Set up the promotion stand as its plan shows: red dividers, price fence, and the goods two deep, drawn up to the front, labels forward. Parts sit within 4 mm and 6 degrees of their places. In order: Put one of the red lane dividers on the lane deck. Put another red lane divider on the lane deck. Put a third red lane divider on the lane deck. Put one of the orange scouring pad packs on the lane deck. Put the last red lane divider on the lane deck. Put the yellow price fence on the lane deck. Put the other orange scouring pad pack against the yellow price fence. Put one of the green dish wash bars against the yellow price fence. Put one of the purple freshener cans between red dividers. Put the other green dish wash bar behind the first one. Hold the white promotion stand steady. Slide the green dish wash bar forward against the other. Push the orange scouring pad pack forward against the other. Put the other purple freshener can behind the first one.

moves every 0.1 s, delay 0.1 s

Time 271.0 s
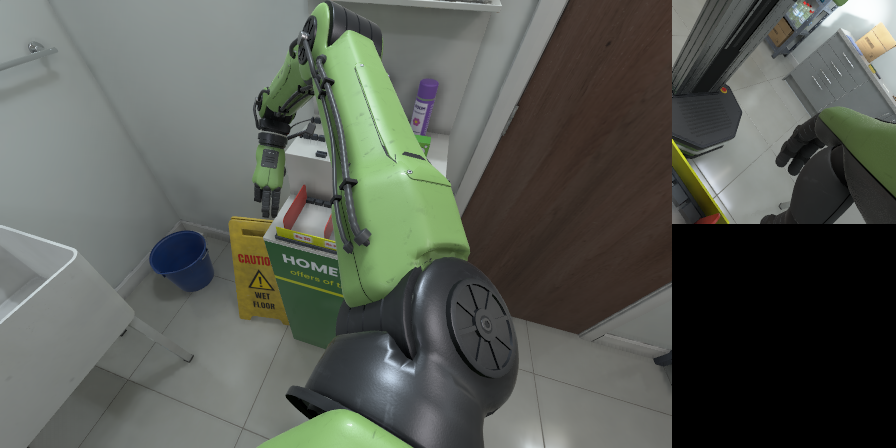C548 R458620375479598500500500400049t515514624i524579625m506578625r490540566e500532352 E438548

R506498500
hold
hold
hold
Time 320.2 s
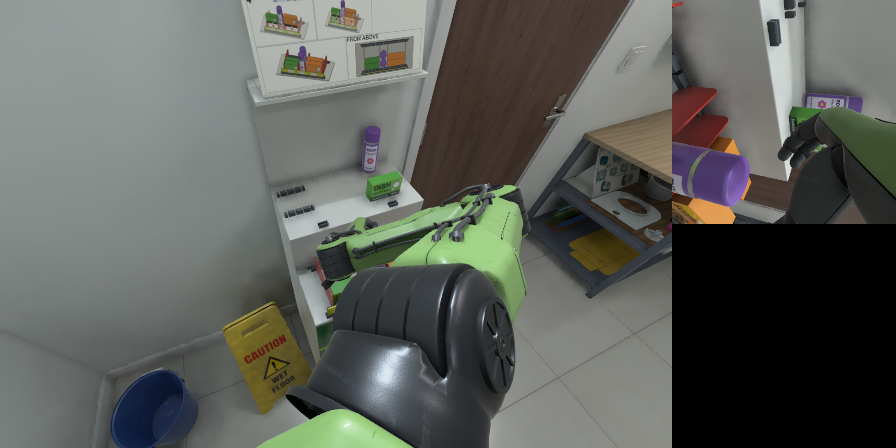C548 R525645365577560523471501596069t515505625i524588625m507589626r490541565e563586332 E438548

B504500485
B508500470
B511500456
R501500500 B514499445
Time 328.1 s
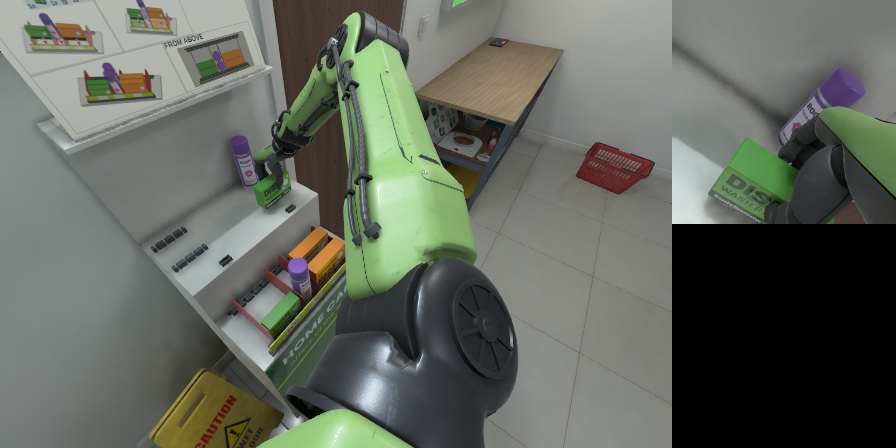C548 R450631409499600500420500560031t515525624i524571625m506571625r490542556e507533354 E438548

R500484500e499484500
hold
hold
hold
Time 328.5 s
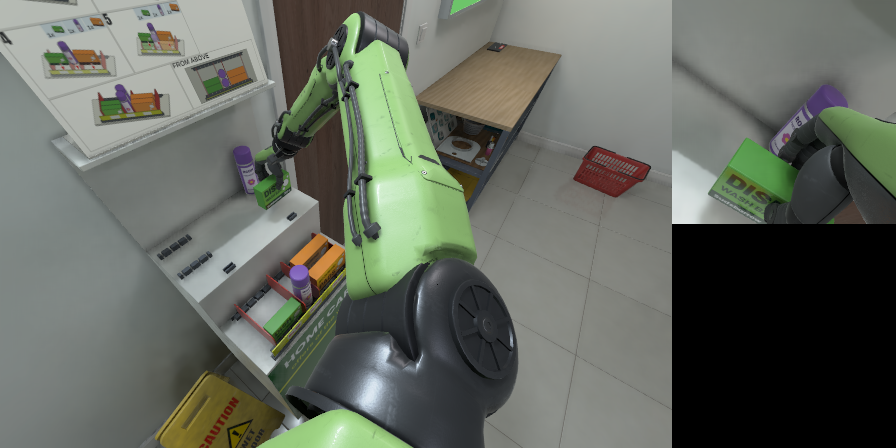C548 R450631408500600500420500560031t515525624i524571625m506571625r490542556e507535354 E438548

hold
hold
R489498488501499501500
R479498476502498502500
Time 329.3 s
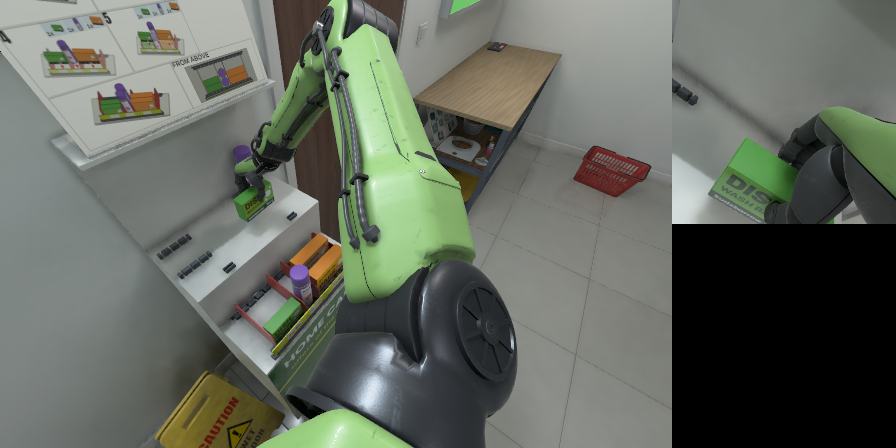C548 R438631393496600503418495557031t515525624i524571625m506571625r490542556e502530353 E438548

R487502451500501503500
R494505450
R502510451499502501500
R509513453499502500500t503521494i498488497r500501499
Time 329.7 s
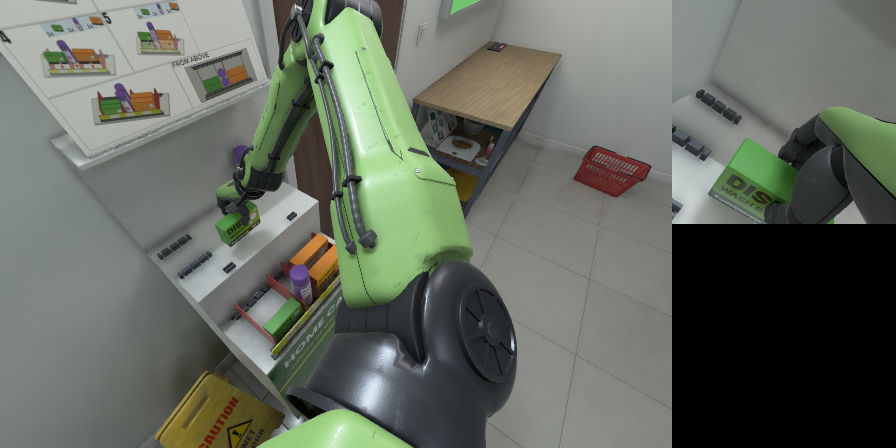C548 R434634369492600504420492559031t515525624i524571625m506571625r490542556e495525350 E438548

R513514458498502499500
R516514463498501498500
R519515464498501497500
R521514464498501496500
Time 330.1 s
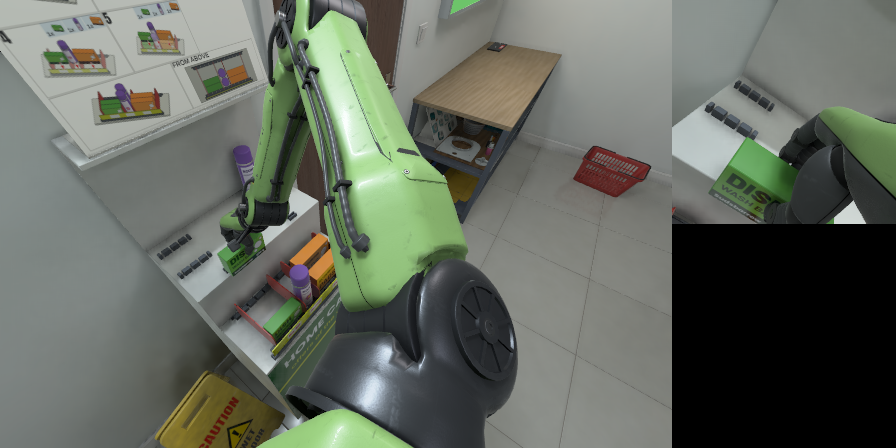C548 R441640352495600502421495561031t515525624i523571625m506571625r490543555e491527349 E438548

R519511469498501497500
R514508478499500497500
R508505488499500498500
hold
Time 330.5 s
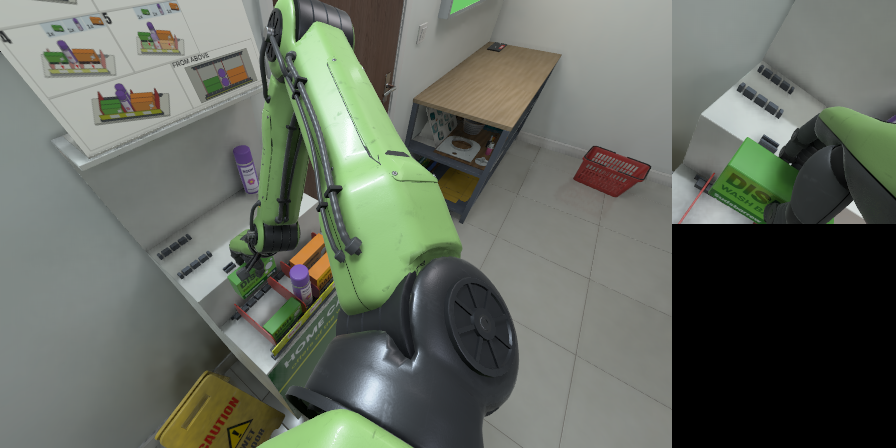C548 R447643343499600500421499562031t515525624i523571625m506571625r490543555e488529349 E438548

hold
hold
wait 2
R500501499
R500508499e501509500
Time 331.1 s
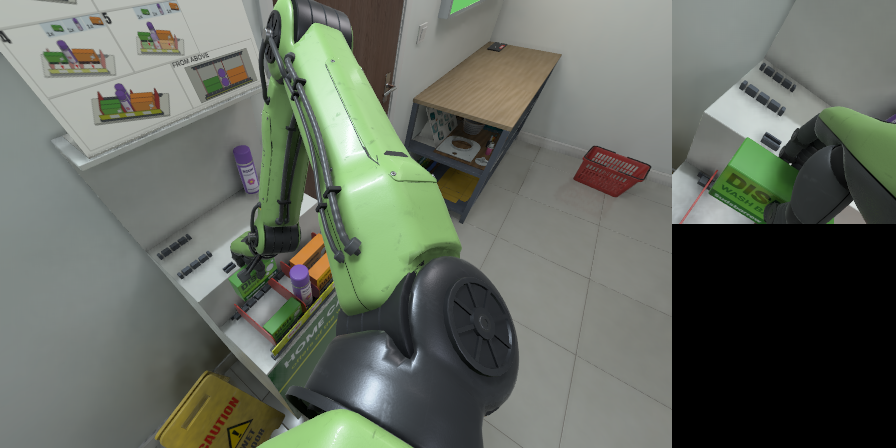C548 R447644342499600500421499562031t515525624i523571625m506571625r490543555e488529349 E438548

R500517499e502518500
R501523500e499523500
R500525500e495523499
R500523499e497522499
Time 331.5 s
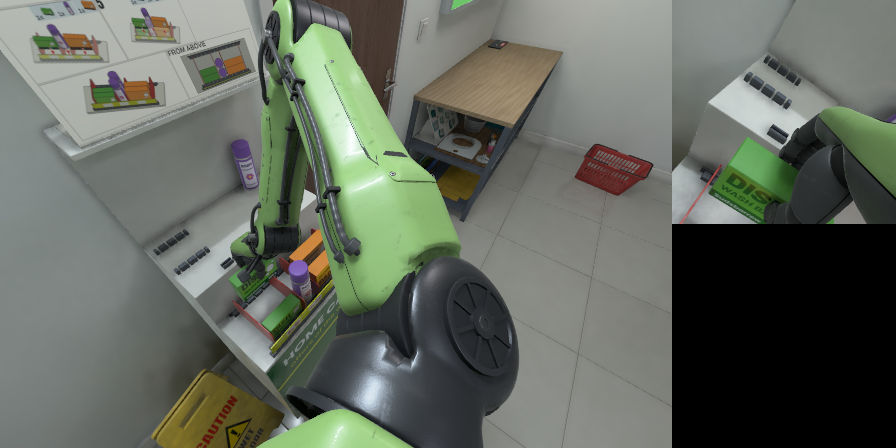C548 R447644342499600500422500562031t515525624i523571625m506571625r490543555e487531349 E438548

R500517499e506520501
R500508499e505512501
Re501503500
hold
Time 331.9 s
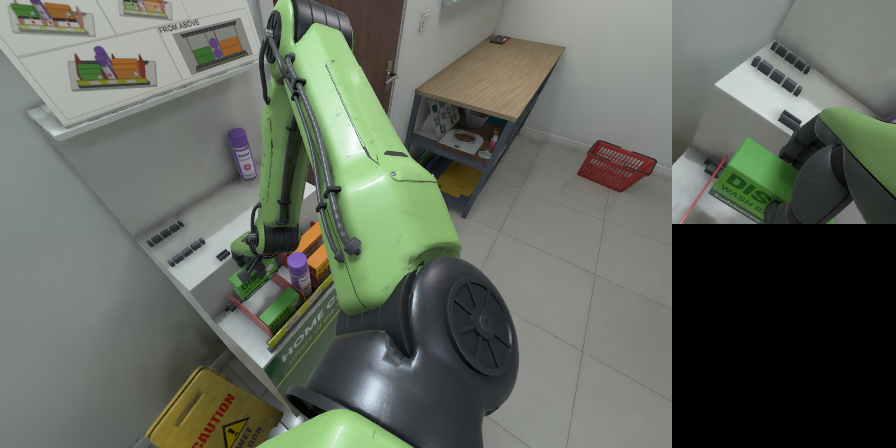C548 R447644342499600500421499562031t515525624i523571625m506571625r490543555e488529349 E438548

hold
hold
R500498500500499500500
R500497500500498500500
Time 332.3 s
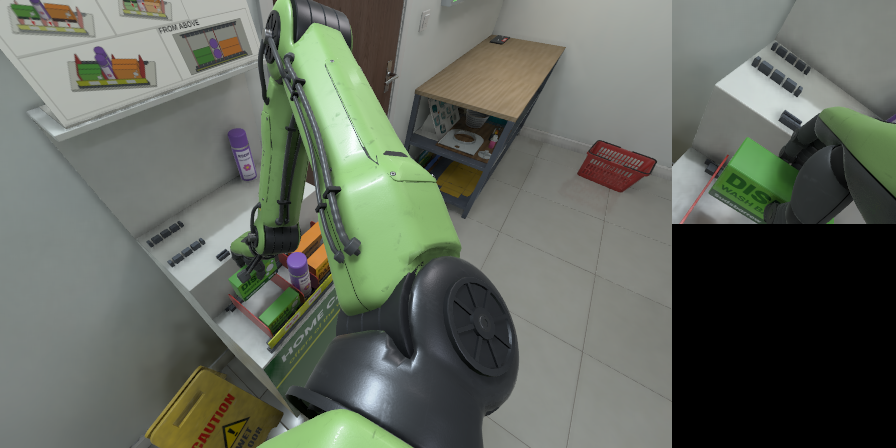C548 R447644342499600500421499562031t515525624i523571625m506571625r490543555e488529349 E438548

R500497499500498500500
hold
R499499500
hold
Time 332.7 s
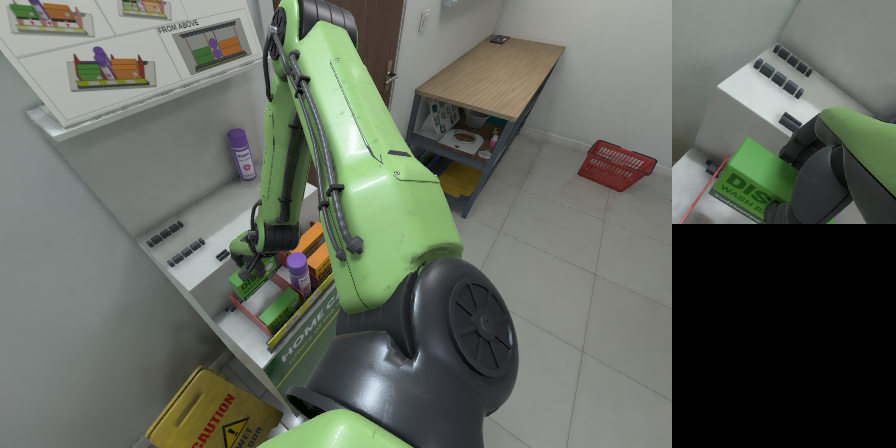C548 R447643342499600499420500560031t515525624i523571625m506571625r490543555e489529349 E438548

R500500500
R500503499e501504500
R500510499e501511500
R500518499e499518500
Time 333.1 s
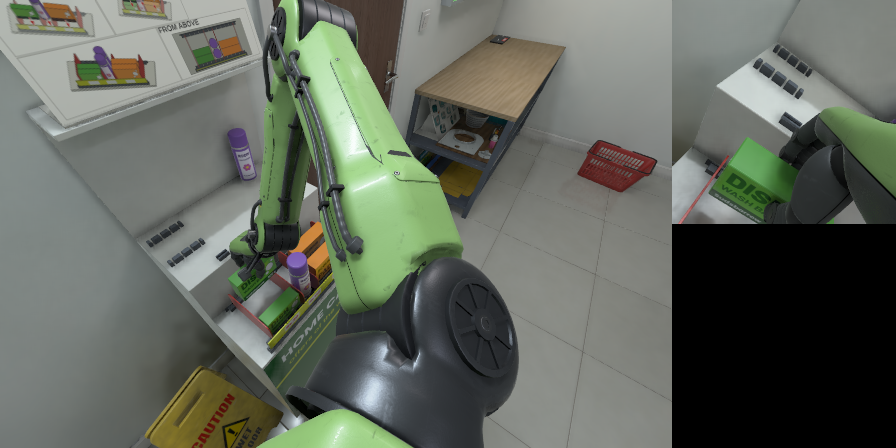C548 R447643342499600500420500560031t515525624i523571625m506571625r490543555e490529349 E438548

R500524500e495522499
R500528500e491524498
R500526499e493524498
R500524499e497523499
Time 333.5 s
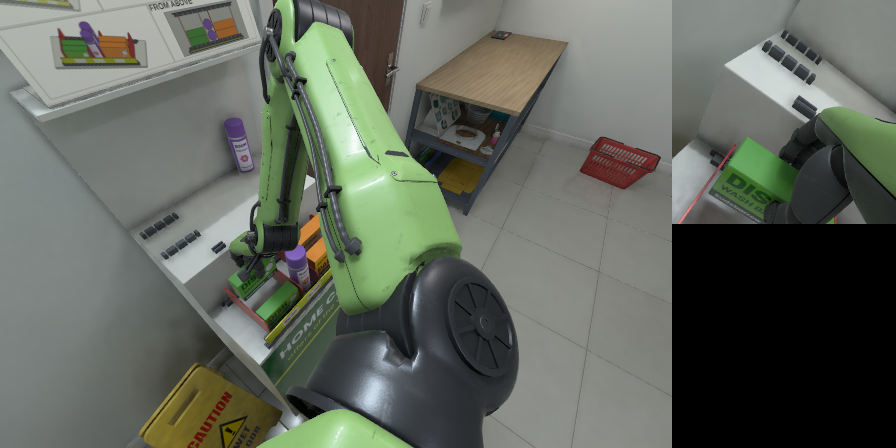C548 R447644342500600500420500560031t515525624i523571625m506571625r490543555e487530349 E438548

R501522499e500522500
R501521499e502522500
R500522500t501520494m501492498e500522500
R500522500e500522500
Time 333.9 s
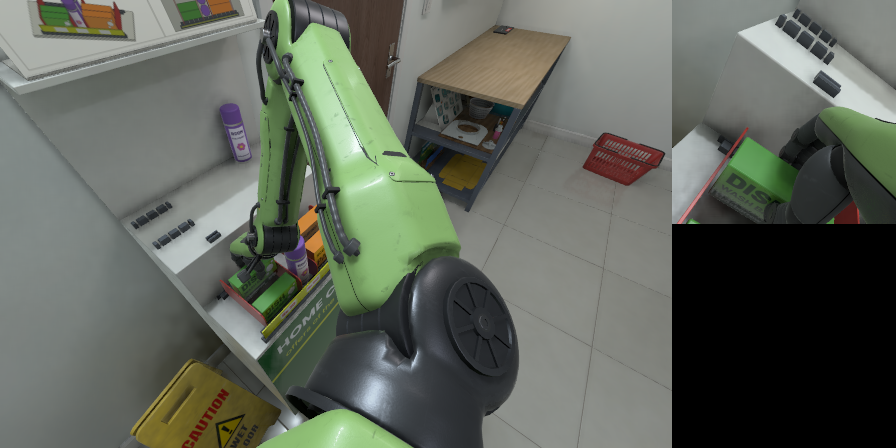C548 R447644342500600500420500560031t515525624i523571625m506571625r490543555e487530349 E438548

R500519499e505521501
R500512499e509515502
hold
hold
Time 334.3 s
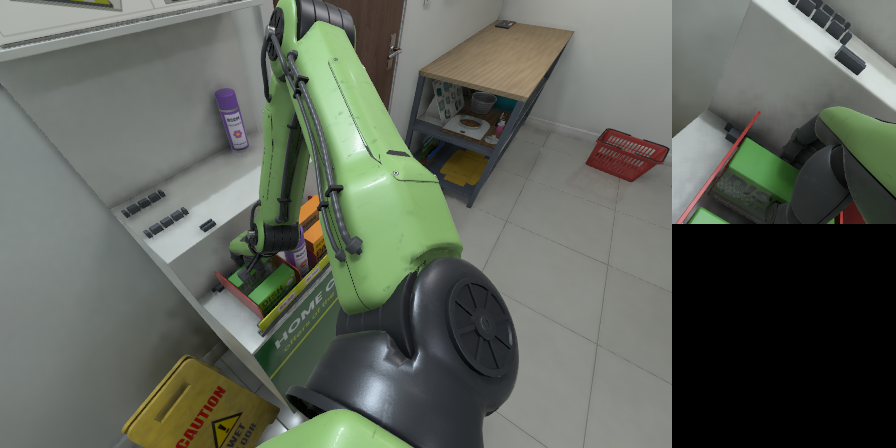C548 R447642342499600500420499560031t514525624i523570625m507571625r490543555e490528350 E438548

hold
hold
Rt503520495i499489498
R500501500t501509498i499495499m500496499
Rt500499500i499500500m499500500
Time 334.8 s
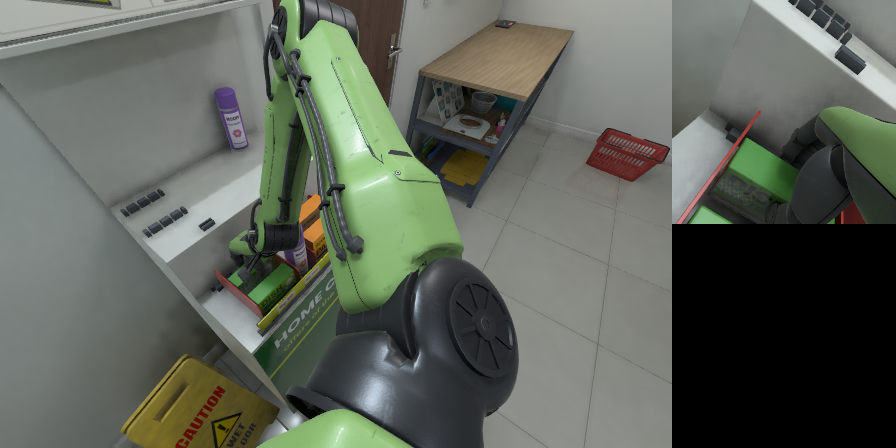C548 R447643342499600500420499560031t514525624i524570625m507571625r490543555e489528350 E438548

Rt500498500i500502500m500502500
Rt500497500i500503500m500503500
Rt500497500i500504500m501504500
Rt500491500i500508500m500508500r500499503
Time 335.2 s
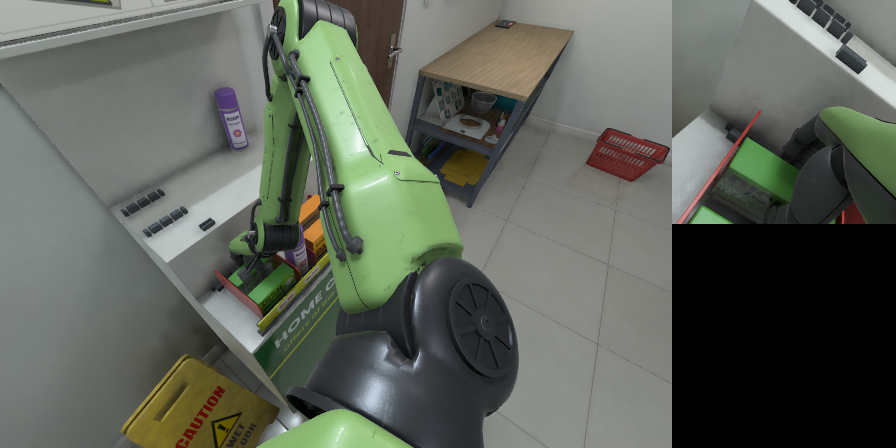C548 R447643342499600500420500560036t514522624i523573625m507574625r490543555e489529349 E438548

R500500500i500506500m500506500r500497506
Rt501494500m499504500r500498507
Rr500498506
Ri500501500r500499505
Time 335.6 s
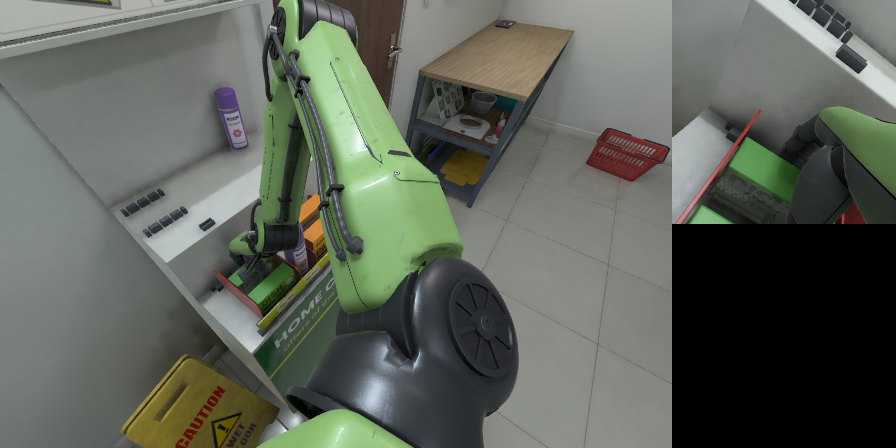C548 R447643342499600500420500560051t514514624i523579625m507580625r490541561e489529350 E438548

hold
Rr500500502
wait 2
R500499500
R500494500e500494500
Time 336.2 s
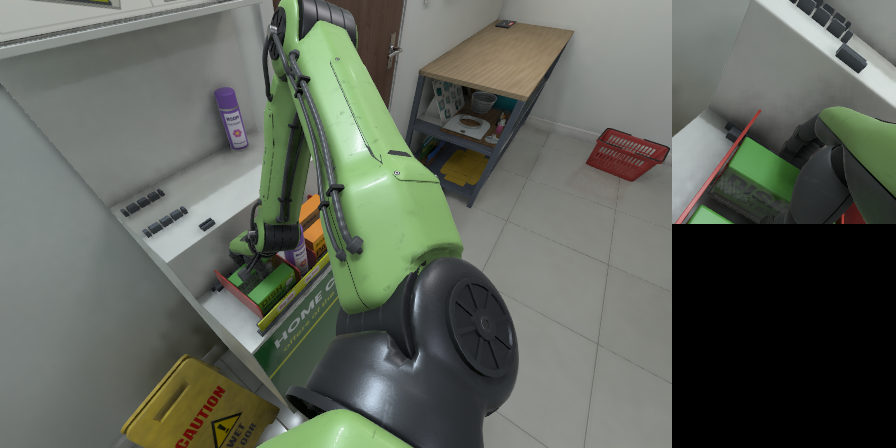C548 R447643342499600500420500560052t515514624i523580625m506580625r490540566e490529350 E438548

R500486500e499486500
R500479500e500480500
R500478500e499478500
R500483500e499483500
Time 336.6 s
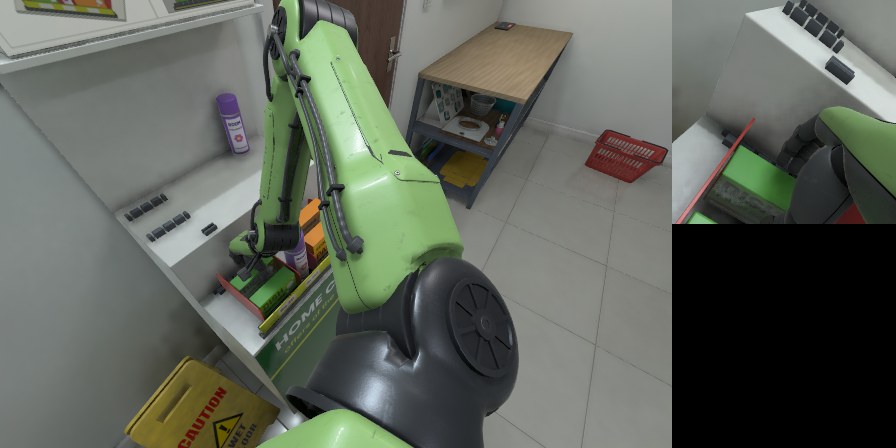C548 R447643342499600500420499560052t515514624i523580625m506580625r490540566e490529350 E438548

R500492500e499491500
hold
hold
hold
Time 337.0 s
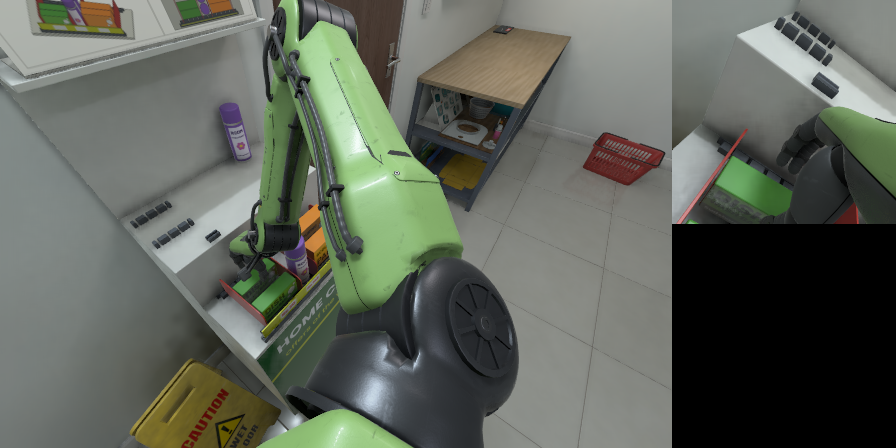C548 R447643342499600500420500560052t515514624i523580625m506580625r490540566e489529350 E438548

hold
R501499500
R503499502
hold
hold
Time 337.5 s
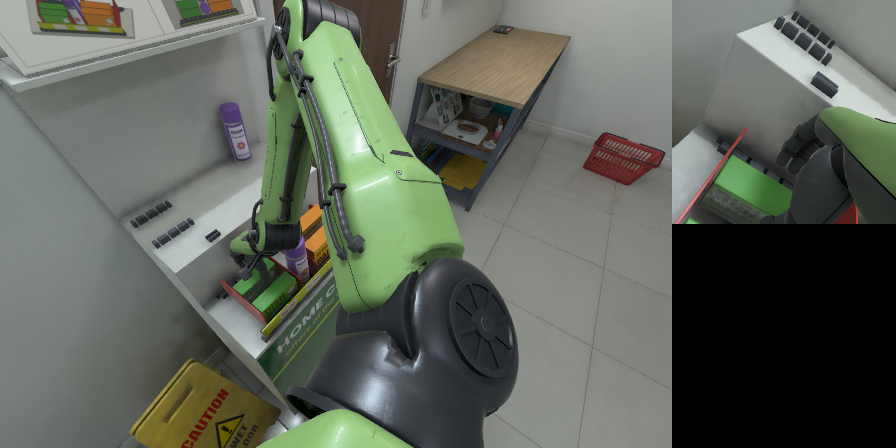C548 R448643343499600500420499560052t515514624i523580625m506580625r490540566e492529350 E438548

hold
hold
Rt505502501i501504500m500501500
Rt528516499i501519498m500512502r500499507
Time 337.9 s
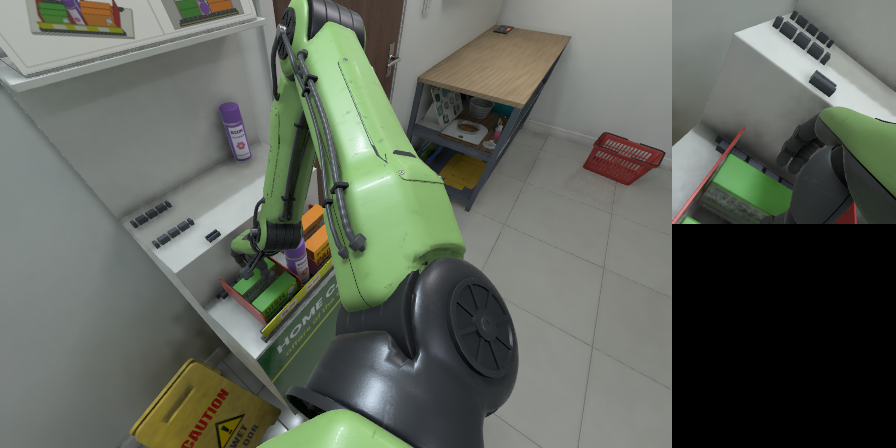C548 R448643343499600500420499560052t515514624i523580625m506580625r490540566e492529350 E438548

Rt549539487i502541489m500538499r498508533
Rt549560469i502549480m499558487r495549553
Rt522569456i502539478m498557476r492593533
Rt494556460r492591502
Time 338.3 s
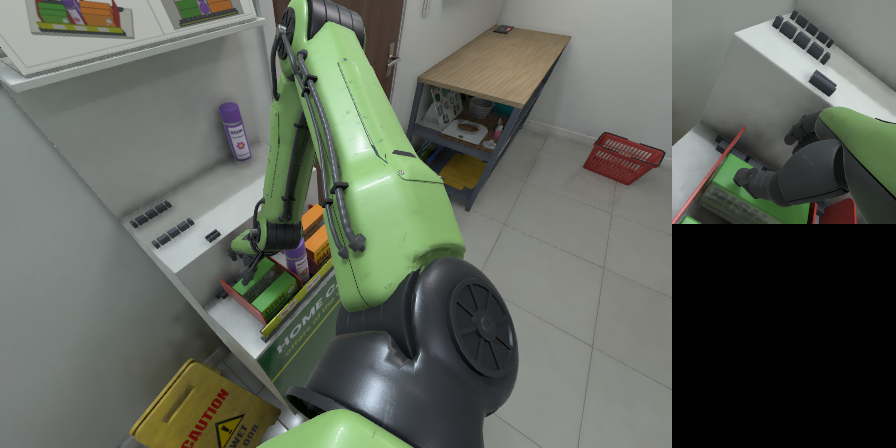C548 R448643342499600499420500560049t570559606i525623614m505623623r486563614e492529350 E438548

Rt484532477i501514489m499527480r499556482
R493497506t491510493i500506495m499521484
Rt497502499i499489504m500509493r502504497
Rt502497503i498466506m500484501r503486505
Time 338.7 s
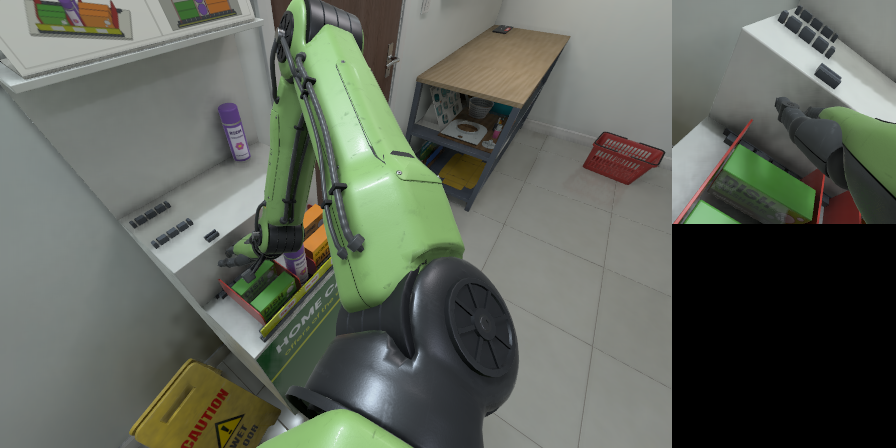C547 R449644341500600498420502560017t560601575i525633607m505633619r481633609e490530351 E438548

Rt504496503i498453500m500462497r504464504
Rt505495503i499462494m499459493r504454496
Rt503497502r503462491
R501498500i500494496
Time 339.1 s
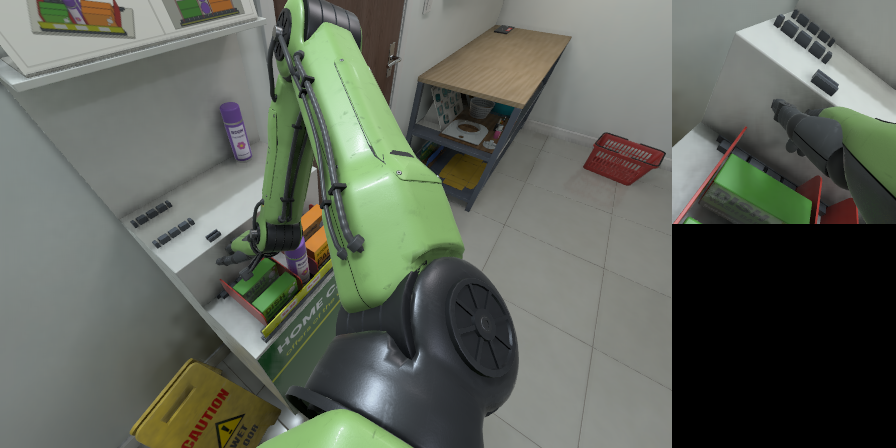C548 R448643343499600499420500560000t564597579i523584607m505592615r486589611e491529350 E438548

R502499500i500498498m500495497
hold
R500502500
R499508500e499508500
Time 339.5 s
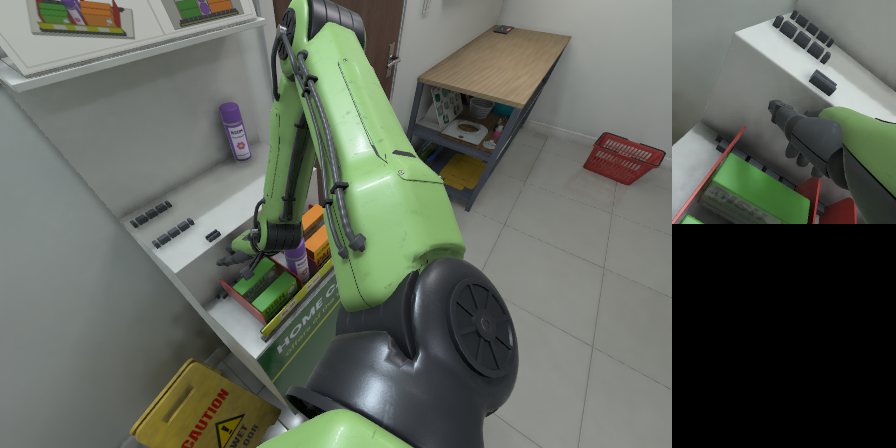C548 R448643343499600500420499560000t564596580i523580605m504585612r487578606e492529350 E438548

R499517500e499517500
R500524499e496523499
R500527499e492524498
R500527500e493524498
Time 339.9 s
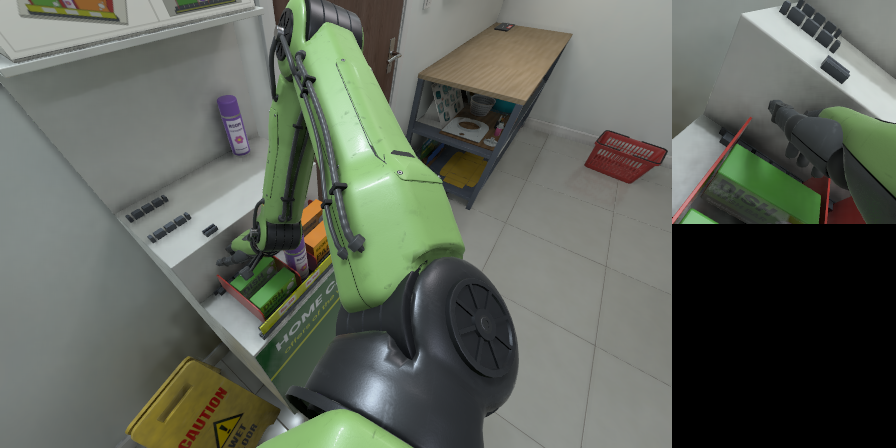C548 R448644343499600500420500560000t564596580i523580605m504584611r487578605e490531350 E438548

R500523500e499522500
R500517499e509520502
hold
hold
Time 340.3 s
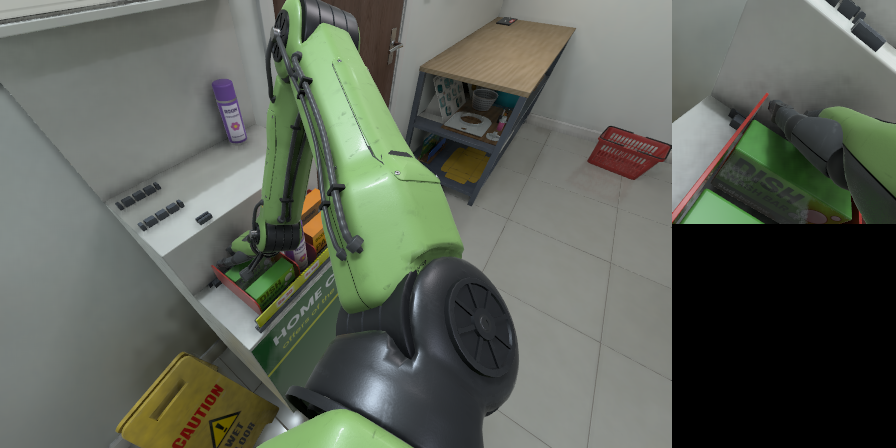C548 R448643343499600499420500560000t564596580i523580605m504584611r487578605e492529350 E438548

hold
R500500500
hold
R501500500
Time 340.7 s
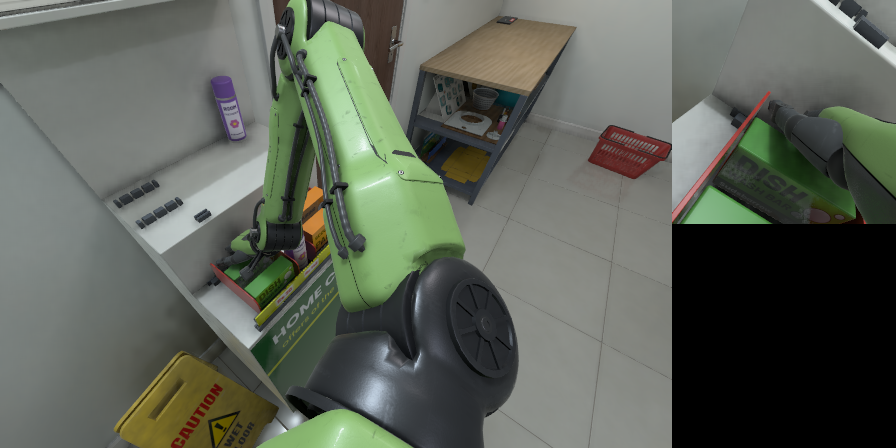C548 R448643343499600500420499560000t564596580i523580605m504584611r487578605e492529350 E438548

R505500496500498499500
R511500492500497499500
R514499491500497499500
R514500490
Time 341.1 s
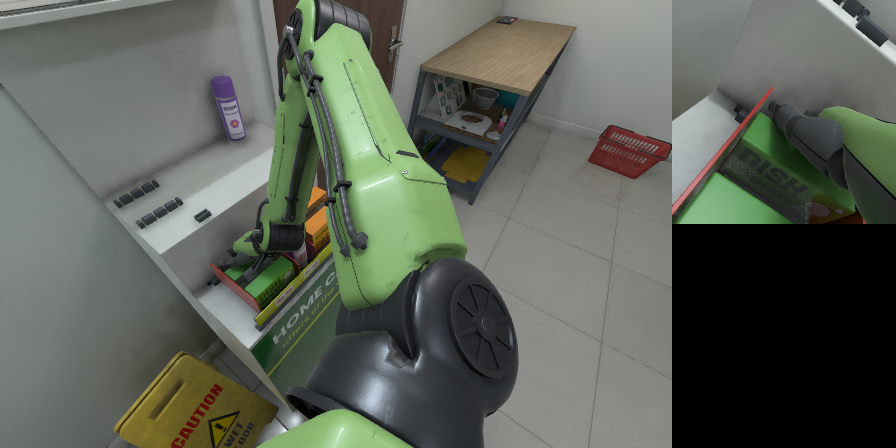C548 R450643341500600500419500558000t564596580i523580605m504584611r487579606e495530351 E438548

R511500492499499500500
R508500493
R505500495t501499500
R504500497
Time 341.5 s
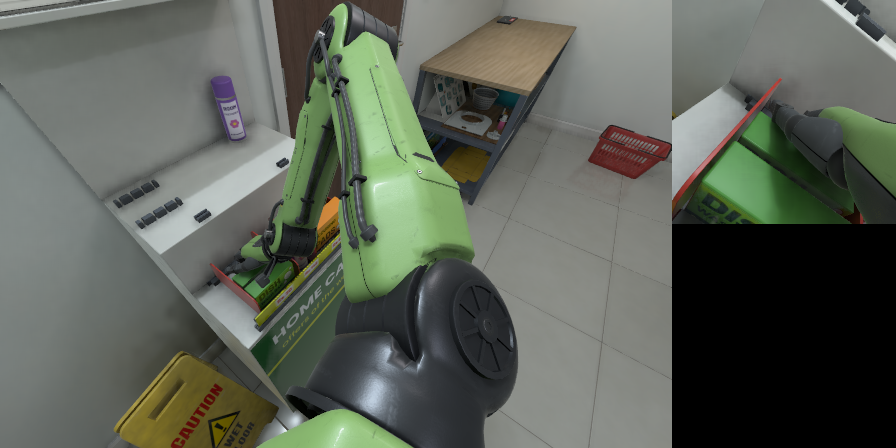C548 R455643338500600499418501557000t564596580i523580605m504584611r487579606e504533354 E438548

hold
hold
R498500500t501499501
R497500502r499499501
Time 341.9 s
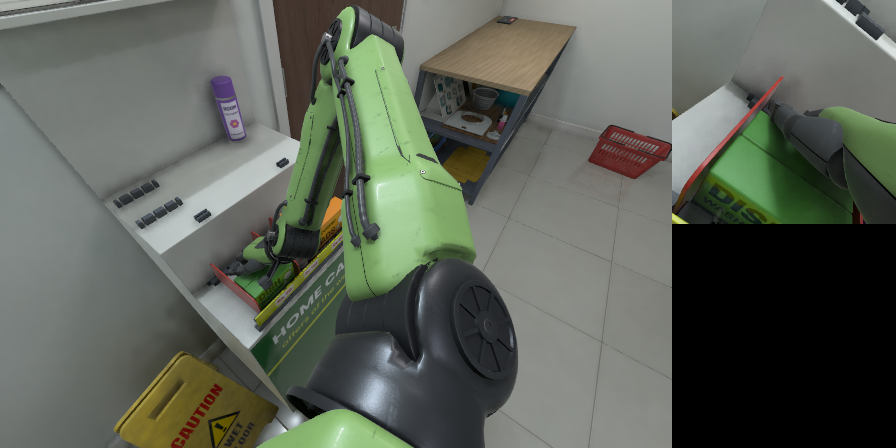C548 R456643337500600499418501557000t564596579i523580605m504584611r487579606e504533354 E438548

R497500502
hold
Rt499501500r500500499
hold
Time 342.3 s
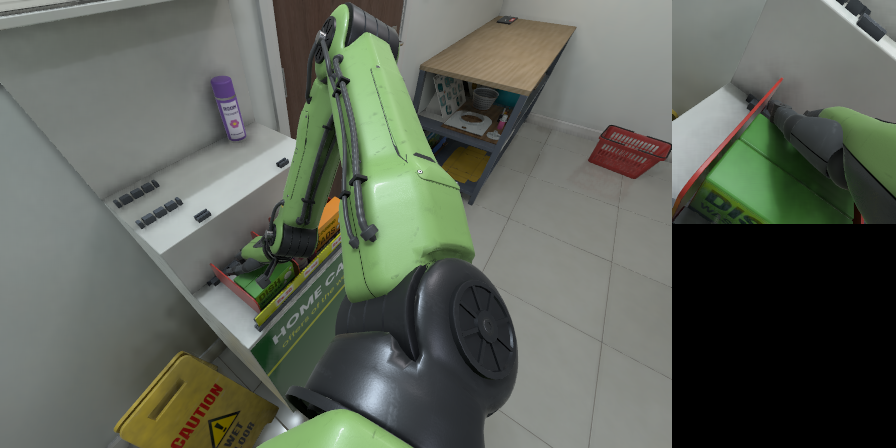C548 R455643338500600499418501557000t565595580i523580605m504584611r486578606e503533353 E438548

hold
R500497500e499497500
R500492500e499492500
R500485500e499485500
R500479500e501480500
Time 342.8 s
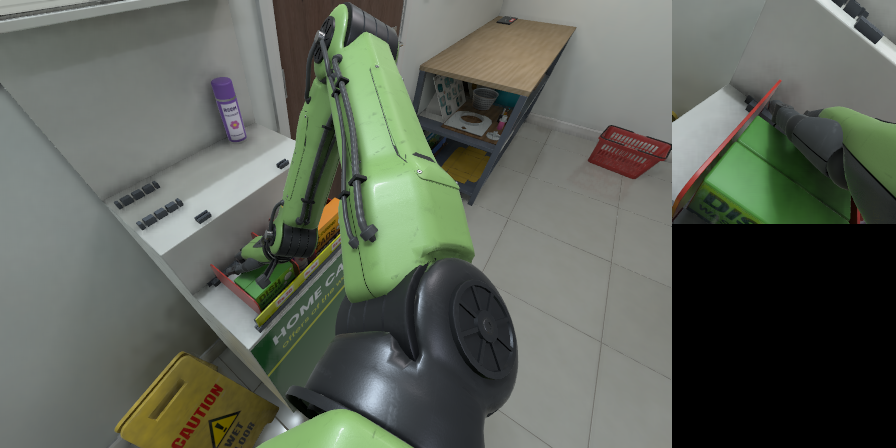C548 R455643338500600499418501557000t564596580i523580605m504584611r486578605e503533353 E438548

R500474500e505478501
R500470500e510478501
R501474500e505478501
R501476500e501478500
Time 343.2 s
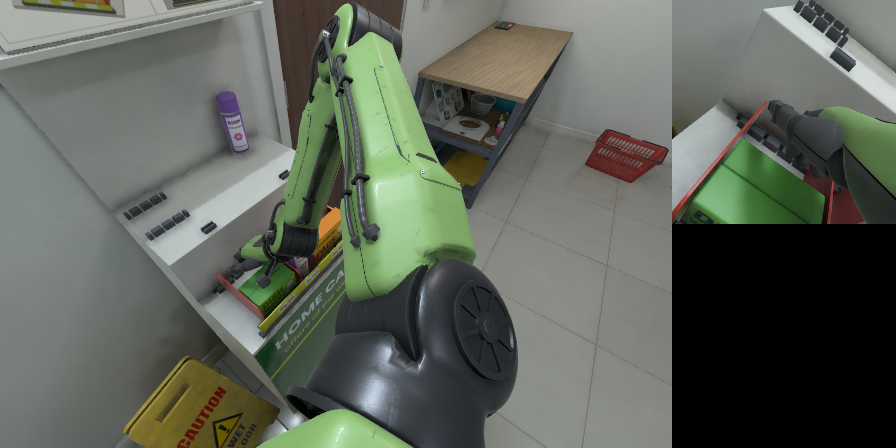C548 R454641338499600499417499556000t564596580i523580605m504584611r486578605e505531354 E438548

R500477500e499478500
R500476500e501478500
R500477500e500478500
R500476501e499478500
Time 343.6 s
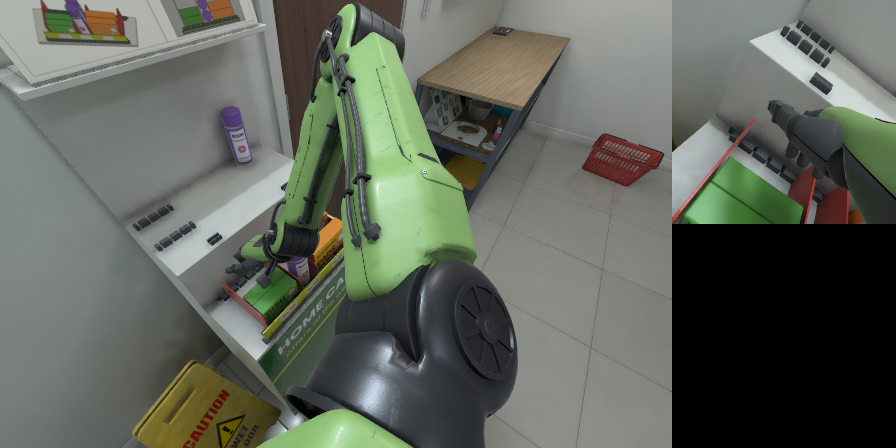C548 R455642338499600499417500556000t564596580i523580605m504584611r486578605e505531354 E438548

R500477501e499478500
R500476500e500478500
R501476500e500478500
R501477500e499478500
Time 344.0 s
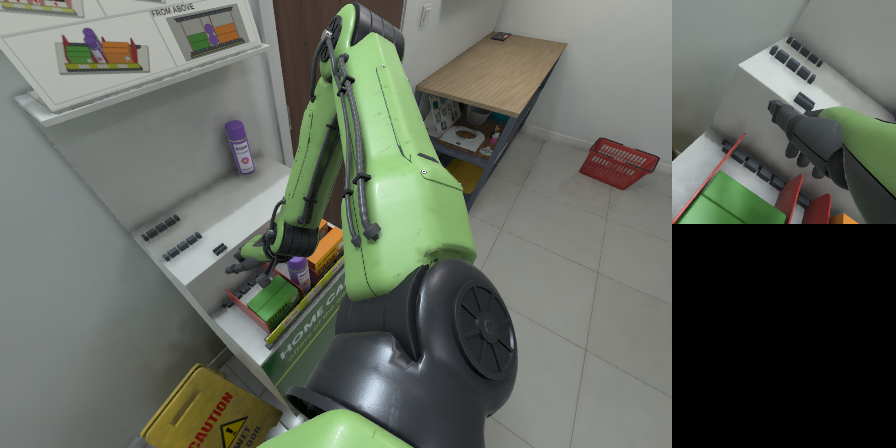C548 R455642338499600499417500556000t564596580i523580605m504584611r486578605e505531354 E438548

R500481500e494478499
R500486500e491482499
Re495491499
hold
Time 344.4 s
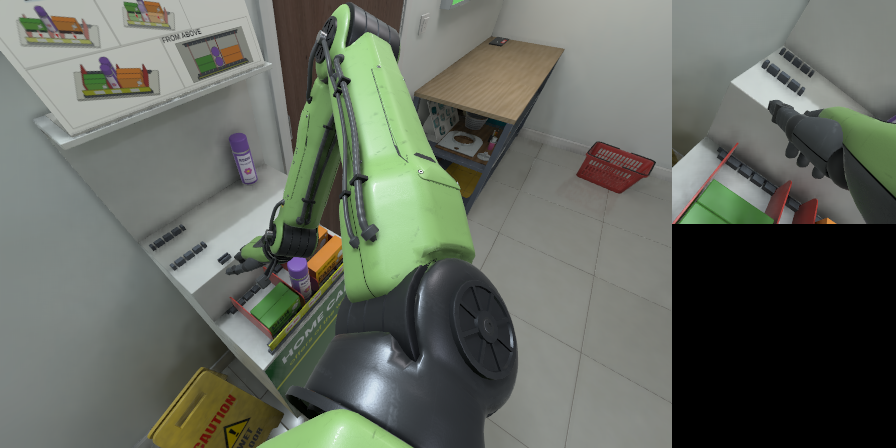C548 R455643338500600499418501557000t564596580i523580605m504584611r486578605e503533354 E438548

R500500500
hold
hold
R507510505496503500500
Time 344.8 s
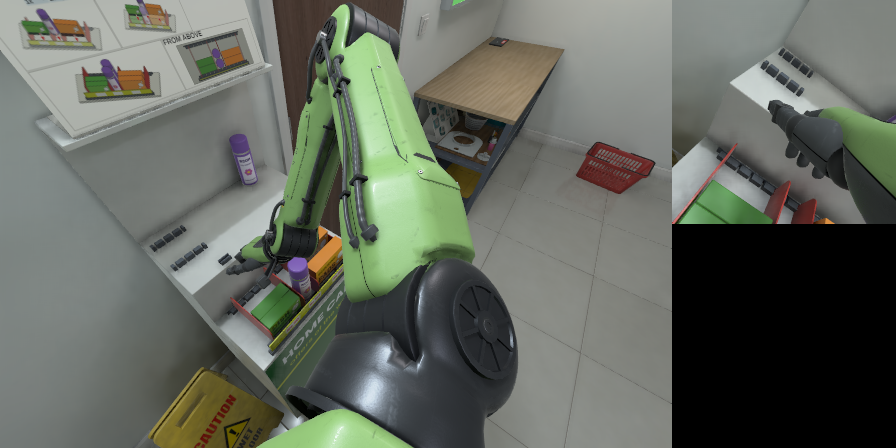C548 R455643338500600499418501557000t564596580i523580605m504584611r486578605e503533353 E438548

R515520513491506500500
R517523526489508502500
R514520536490508504500
R508512534494506505500
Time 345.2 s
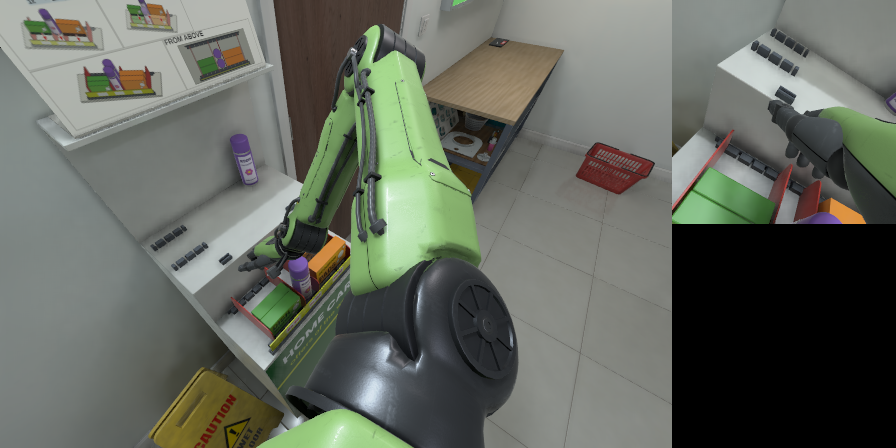C548 R460651345498599486423507563000t564596580i523580605m504584611r486578605e520542356 E438548

R502505526497503504500
R500501514499501502500
R500499505500501501500
hold
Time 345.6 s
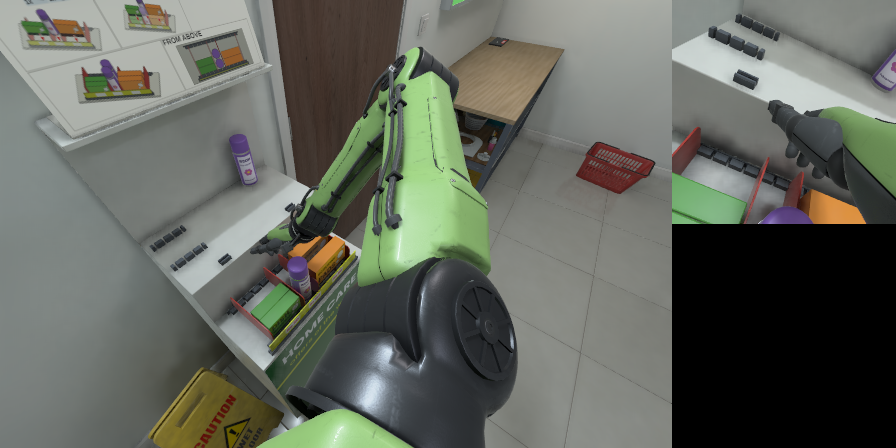C548 R462653355492598482425506566000t564596580i523580605m504584611r486578605e527545355 E438548

hold
hold
R499496499e498495500
R499491500e498490500
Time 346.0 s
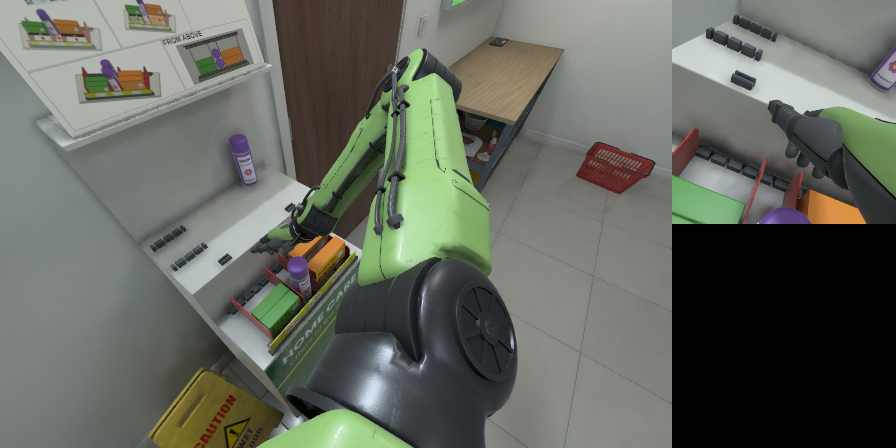C548 R461653355491598482426506567000t564596580i523580605m504584611r486578605e527545355 E438548

R500490500e499489500
R501494500e500494500
hold
R500500500
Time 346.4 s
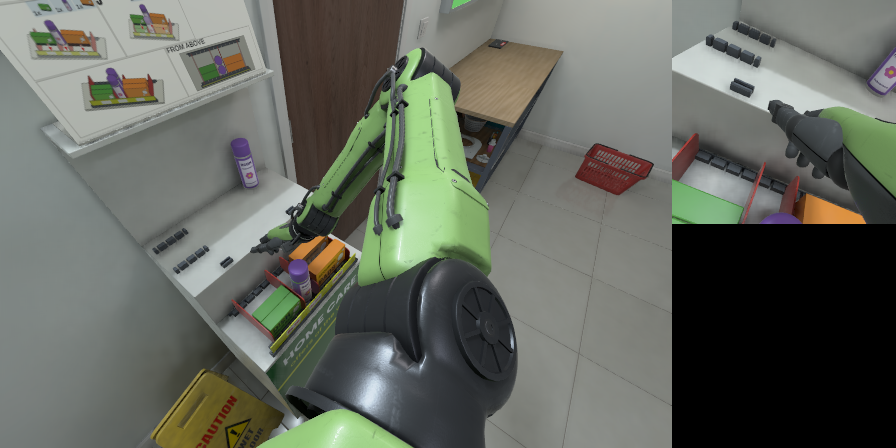C548 R461653355492598482426506567000t564596580i523580605m504584611r486578605e527545355 E438548

hold
hold
R509507508499499500500
R519515518498498500500
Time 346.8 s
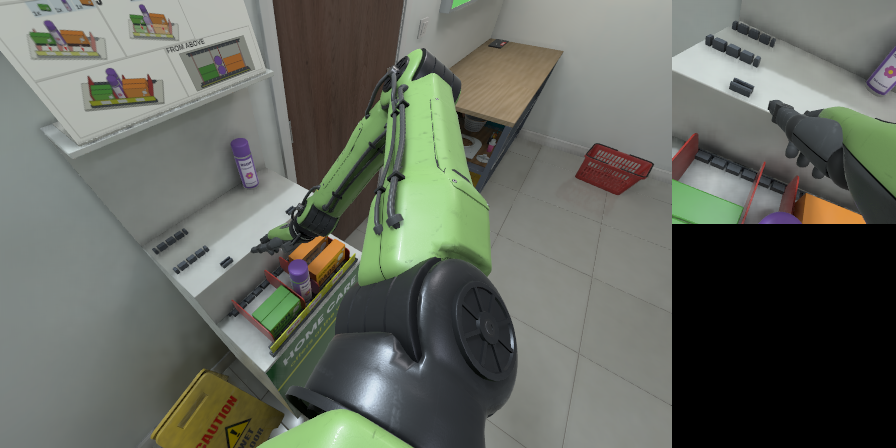C548 R462653355492598482425506566000t564596580i523580605m504584611r486578605e529547355 E438548

R524516528499498501500
R523511535500497502500
R518504536502497503500
R512499533503497503500
